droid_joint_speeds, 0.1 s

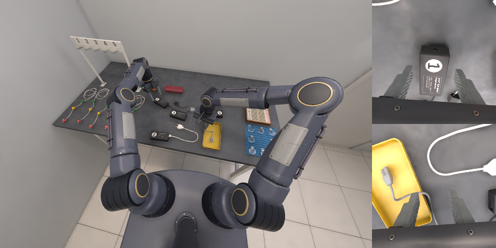R joints 4 47 37 102 -49 59 -101, 435 -39 77, -3 7 -100, 32 94 6, 45. L joints 15 72 20 23 -26 92 -124, 654 290 58, -13 -24 -96, 88 -48 0, 63. Torso joints 488. Camera 44 9 689, 54 6 -84, 11 -99 0

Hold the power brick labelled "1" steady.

[-0.26, 0.16, -0.13, -0.39, 0.16, 0.05, 0.62, 0.59, 0.00, 0.00, 0.00, 0.00, 0.00, 0.00, 0.00, 0.42, 0.000]
